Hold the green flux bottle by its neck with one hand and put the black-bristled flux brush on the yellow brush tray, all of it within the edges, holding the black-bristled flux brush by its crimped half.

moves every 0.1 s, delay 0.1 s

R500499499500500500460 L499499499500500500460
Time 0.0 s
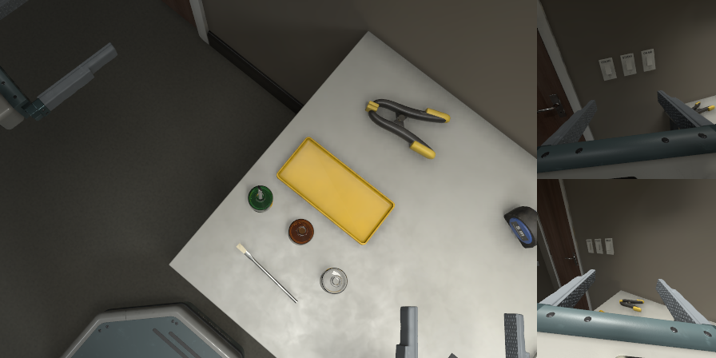C580 R558665240506507600597521492128e551732128 L436670339574507567567505426128e306691280

R496503502500497499460 L503504495500502500460
R491509508499493498460 L509511489500506501460
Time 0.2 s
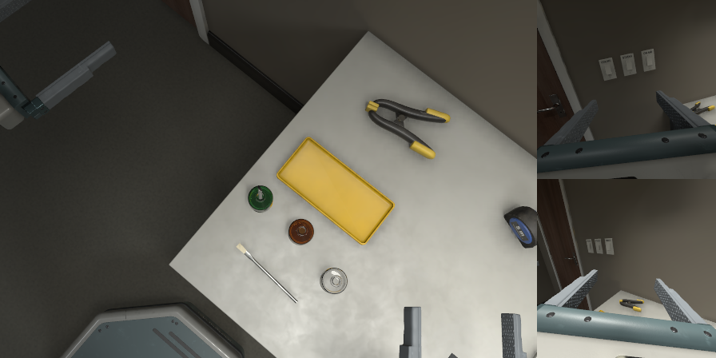C580 R558665240506507600597521492104e551732128 L436670339574507567567505426107e306690280

R483518516498487496461 L518521481499511502460
R477526522497482495500 L526530475499516503467
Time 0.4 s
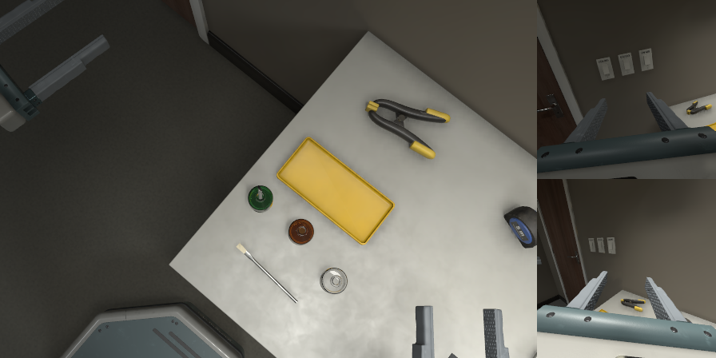C580 R557666241503508600598520496065e551732128 L437672338576508565564505424068e306691280

R472532527497478493500 L531536470499519503500
R469535528497476493500 L533540467499521503500
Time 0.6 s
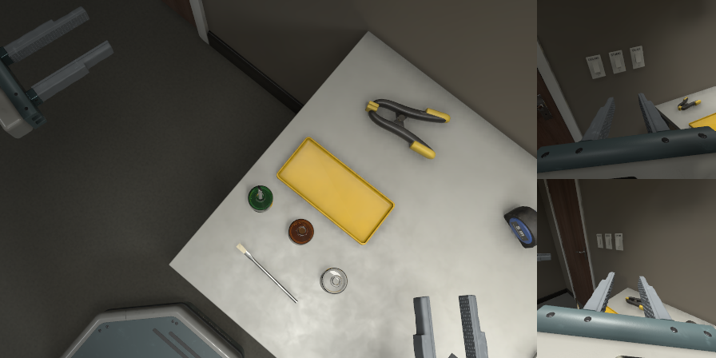C580 R553670245493510599598517505050e551732128 L441677334581509558558505418050e305690280

R468535529497476493500 L533541466499522503500e507492509
R467535528496476493500 L533541465498522504500e509491513
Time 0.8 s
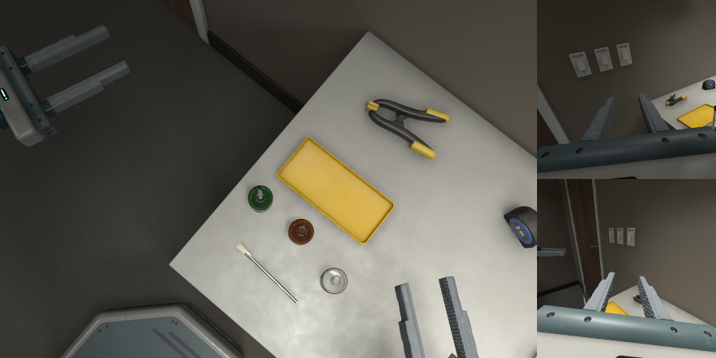C580 R548676250481512598598513517050e551732129 L447683330587511549548506413050e306690280

R467535528496475493500 L534541465498522504500
R467535527496475492500 L534540465498522504500
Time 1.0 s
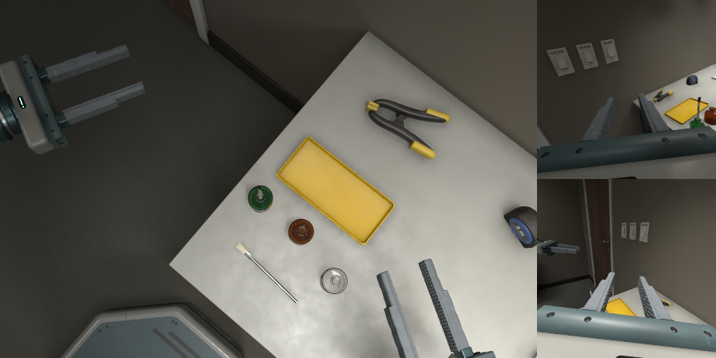C580 R543681254469514594595510529050e551732132 L452690325591513538538506408050e307689282

R470533524497477493500 L531537468499520504500
R474527520497480494500 L525531472499517503500
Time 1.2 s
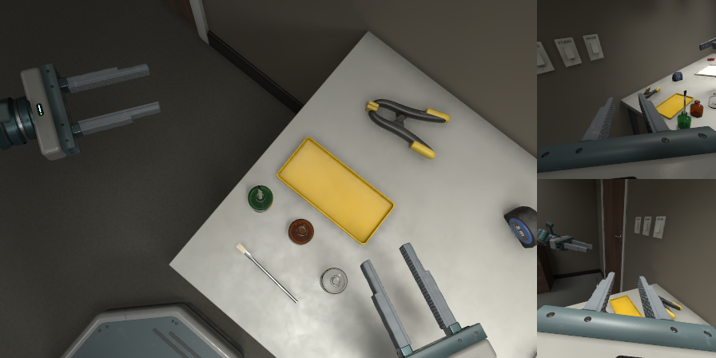C580 R538687259458518589591507542050e552732136 L458696320595515528527505404050e309688284

R478523516497484495500 L521526476499515503500
R480520514497486495500 L518522478499513502500
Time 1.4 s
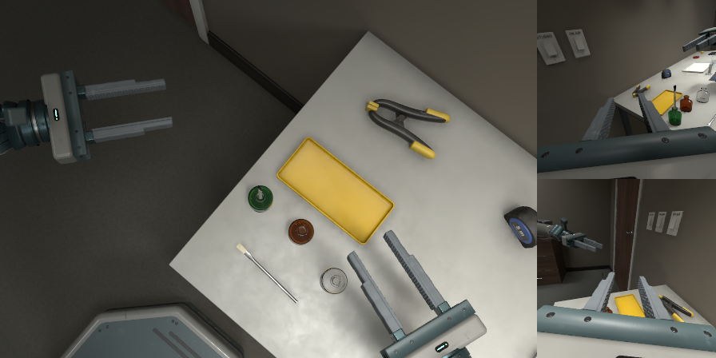C580 R534691262449520584586505551050e552731141 L462701316597516519518505402050e312686288

R482518512498487496500 L517519480499512502500
R485516511498488496500 L515518482499510502500
